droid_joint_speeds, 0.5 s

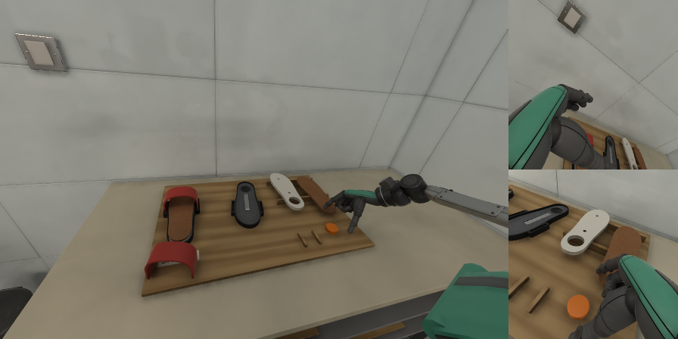R joints 92 110 -99 91 134 -45 -25, 391 -554 861, 6 45 -89, 99 -15 0, 69, tips 17 -10 124, 15 105 124, 6 43 74, -10 40 66, -21 39 60. L joints 57 35 -4 101 86 -73 61, 566 156 1194, -3 -97 -23, -100 2 3, 96, tips 15 12 123, 21 -106 124, 4 -106 125, -13 -107 122, -28 -104 102. Torso joints 203. Head -31 21. Camera 159 -48 1276, 72 -49 -49, -51 -85 9

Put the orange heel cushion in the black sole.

[-0.01, 0.00, -0.08, 0.05, 0.03, 0.09, -0.04, 0.51, -0.001, 0.031, 0.003, 0.000, -0.035, 0.003, 0.000, 0.000, 0.000, 0.000, 0.000, 0.000, 0.000, 0.000, 0.000, 0.00, 0.00, 0.00, 0.00, 0.00, 0.00, 0.00, 0.00, 0.000, 0.000, 0.000, 0.000, 0.000, 0.000, 0.000, 0.000, 0.000, 0.000, 0.000, 0.000, 0.000, 0.000, 0.000, 0.000, 0.00, 0.00]
